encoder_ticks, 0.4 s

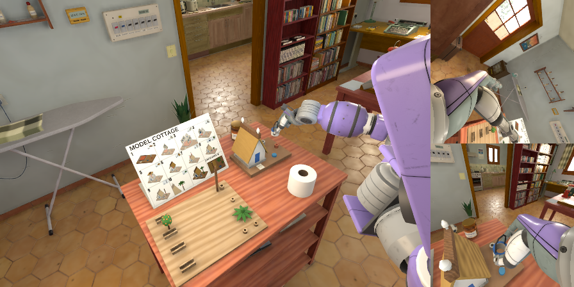R joints 128 132 -100 106 46 -59 98, 212 -723 987, 50 -12 -86, -23 -97 1, 18, tips 15 23 124, 15 68 125, 7 45 63, -10 43 55. L joints 76 46 -12 135 63 -73 127, 481 96 1269, 29 -95 -5, -90 -29 31, 96, tips 15 12 123, 21 -106 124, 4 -106 125, -13 -107 122. Torso joints 428. Base. Camera 379 162 1597, 10 -79 -61, -100 -7 -7
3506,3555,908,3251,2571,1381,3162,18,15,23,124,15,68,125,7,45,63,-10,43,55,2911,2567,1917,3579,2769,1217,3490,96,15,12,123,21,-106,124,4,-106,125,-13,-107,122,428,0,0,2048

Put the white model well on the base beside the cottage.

3598,3536,692,3208,2382,1392,3373,3,16,34,122,17,56,122,7,45,63,-10,43,55,2906,2568,1918,3580,2768,1220,3489,96,15,12,123,21,-106,124,4,-106,125,-13,-107,122,429,0,0,2048
